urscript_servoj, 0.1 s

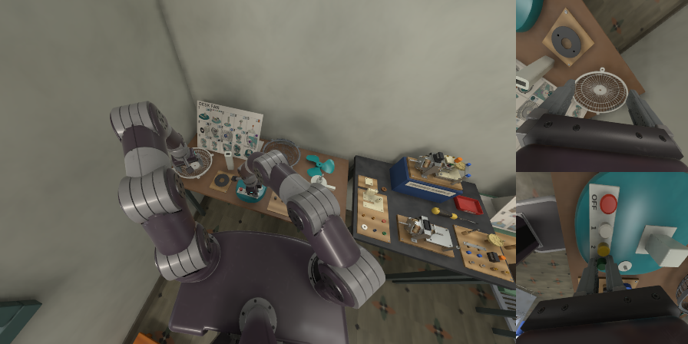R joints -39 66 24 60 -14 37 138, 428 73 51, 1 -17 -98, 100 6 0, 18. L joints 28 33 29 88 1 18 0, 462 401 198, 18 9 -98, -47 88 0, 94. Torso joints 796. Base. Camera 14 12 899, 54 6 -84, 12 -99 0
servoj([-0.6884, 1.1548, 0.4141, 1.0468, -0.2378, 0.6414, 2.4004]) # right
rq_move(207) # right
servoj([0.4859, 0.5691, 0.5148, 1.5369, 0.0118, 0.3178, -0.0084]) # left
rq_move(0) # left
set_torso([0.796])
set_base([0.000, 0.000, 0.0000])

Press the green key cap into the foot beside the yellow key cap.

servoj([-0.6897, 1.1529, 0.4103, 1.0458, -0.2338, 0.6504, 2.3975]) # right
rq_move(158) # right
servoj([0.4861, 0.5721, 0.5150, 1.5347, 0.0121, 0.3172, -0.0088]) # left
